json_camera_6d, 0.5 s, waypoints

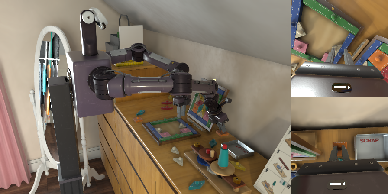R 418 174 1404, 41 78 48, 40 32 -86, 13. L 215 107 1555, 0 93 36, 71 -26 66, 29. Base. Camera 1759, -2 -94 -35
{"right": {"position": [0.418, 0.174, 1.404], "rotation": [0.819, -0.543, 0.183, 0.403, 0.317, -0.859], "gripper": 0.013}, "left": {"position": [0.215, 0.107, 1.555], "rotation": [-0.706, -0.255, 0.661, 0.709, -0.259, 0.657], "gripper": 0.029}, "base": [0.000, 0.000, 0.000]}

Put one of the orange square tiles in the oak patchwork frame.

{"right": {"position": [0.282, 0.167, 1.419], "rotation": [0.820, -0.539, 0.193, 0.410, 0.318, -0.855], "gripper": 0.000}, "left": {"position": [0.206, 0.041, 1.688], "rotation": [-0.209, -0.503, 0.839, 0.978, -0.091, 0.189], "gripper": 0.029}, "base": [0.000, 0.000, 0.000]}
